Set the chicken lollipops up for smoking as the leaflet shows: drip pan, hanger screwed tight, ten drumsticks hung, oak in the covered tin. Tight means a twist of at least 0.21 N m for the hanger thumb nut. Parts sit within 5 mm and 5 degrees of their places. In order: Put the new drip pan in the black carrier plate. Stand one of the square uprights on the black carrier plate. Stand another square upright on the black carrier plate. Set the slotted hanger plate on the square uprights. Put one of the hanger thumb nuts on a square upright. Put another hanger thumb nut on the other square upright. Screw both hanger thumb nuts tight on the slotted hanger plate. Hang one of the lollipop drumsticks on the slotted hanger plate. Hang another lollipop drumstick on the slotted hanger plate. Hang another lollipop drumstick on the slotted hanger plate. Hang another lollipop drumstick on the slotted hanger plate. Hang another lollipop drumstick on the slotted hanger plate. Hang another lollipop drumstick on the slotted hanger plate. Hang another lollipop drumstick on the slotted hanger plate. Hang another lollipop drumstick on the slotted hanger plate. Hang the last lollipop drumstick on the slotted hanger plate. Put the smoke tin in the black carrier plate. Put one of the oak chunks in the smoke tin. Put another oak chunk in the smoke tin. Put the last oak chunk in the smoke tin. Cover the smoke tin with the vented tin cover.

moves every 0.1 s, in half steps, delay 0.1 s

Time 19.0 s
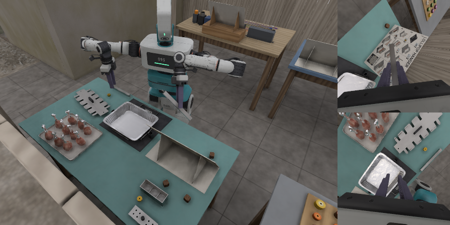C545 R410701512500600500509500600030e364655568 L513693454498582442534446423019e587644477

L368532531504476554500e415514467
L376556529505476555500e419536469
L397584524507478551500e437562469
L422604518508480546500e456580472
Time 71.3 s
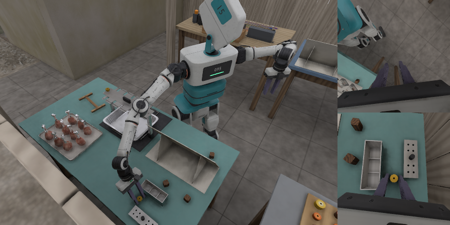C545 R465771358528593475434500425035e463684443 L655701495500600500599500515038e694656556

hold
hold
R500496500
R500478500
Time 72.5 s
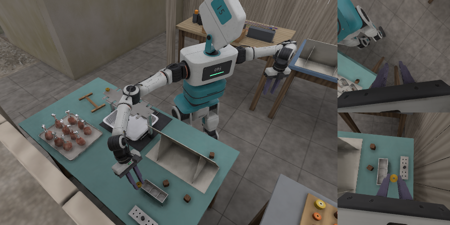C545 R468729359528593476436500423026e453667450 L655701495500600500599500515038e694656556

R537378511500496500500
R559390517500494500500
R582408526502494499500
R601436532502494499500
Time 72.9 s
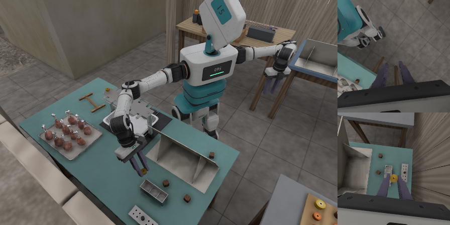C545 R478704362529593477438500421026e454661450 L655701495500600500599500515038e694656556

R616460536500494500500e501484502
R622482539500492500500
R625494542502492499500
R625502542502494499500
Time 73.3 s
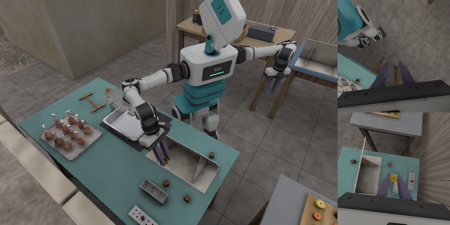C545 R506696371529593478443499418026e455658450 L655701496500600500599500515038e694656556

R625500539500494497500
R625500539500494497500
R624500540502494499500e538478474
R621500540502494499500e544476472
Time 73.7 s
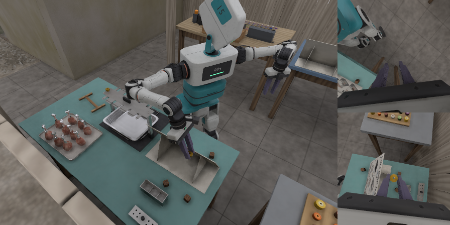C545 R530697379530593479445499416026e459656446 L655701495500600500599500515038e694656556

R614500537500494497500e548478471
R588500528
R558498520500498500500
R529500509500498500500
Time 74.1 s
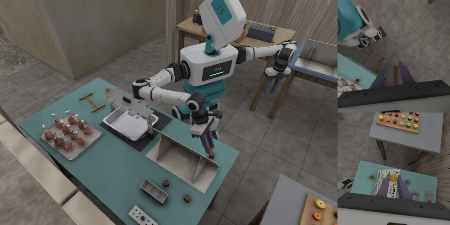C545 R554696387531593481448500415026e471651439 L655701495500600500599500515038e694656556

hold
hold
hold
hold
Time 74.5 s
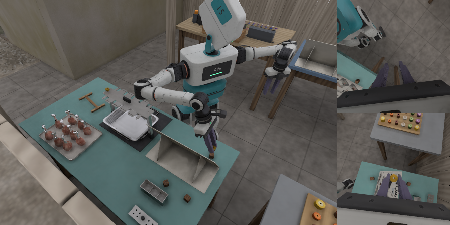C545 R555697387532593481449500414026e471651439 L655701495500600500599500515038e694656556

hold
B497500503
B489500511
R500498503 B478500523
R502496506 B467499535
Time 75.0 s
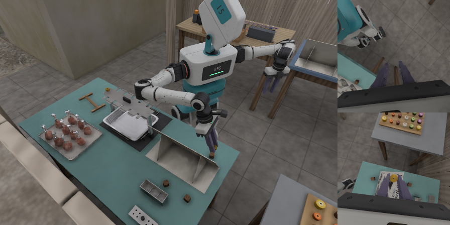C545 R558697391532593482452500412026e473651440 L655701503500600501598500518038e691656565

B457498546
L501498504 B449497554
B443497561
R501498502 B439497566
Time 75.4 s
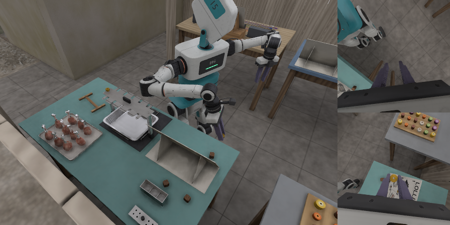C545 R571697412534593488466500406026e480651447 L649701538499600500594500534038e674656605

R501498502 L498500501 B436496569
B435495569
B437496567
B441497564
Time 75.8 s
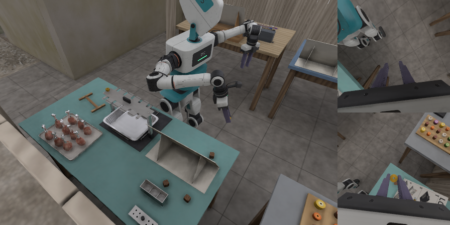C545 R583696442536593495487500401026e487650457 L632701582500600500585500553038e643656653

B447497558
B454497549
B463498540
R499502496 B474499529
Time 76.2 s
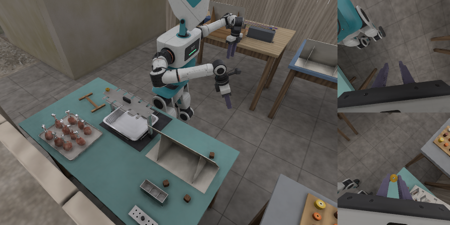C545 R588696466537593500502500400026e490650464 L614700611500600499576500566038e614656683

B485500517
R499502496 L504502495 B493500505
B493500496
B484500488
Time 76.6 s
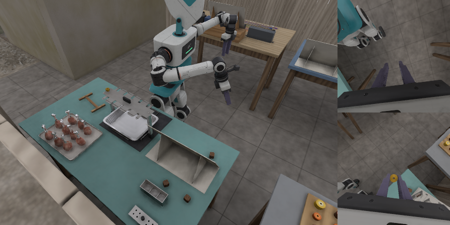C545 R588697470537593502505500400026e490651466 L611701616500600500574500568038e608656688

R498498501 B472501482
B462501476
B453501470
R497498500 B446502465
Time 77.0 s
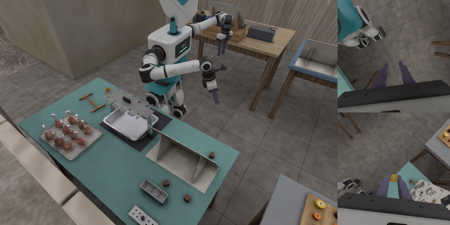C545 R568697472537593500499500400026e474651473 L600701616499600500578501563038e604656687

L497498500 B440502462
L498498501 B437502459
B435503458
B434503457
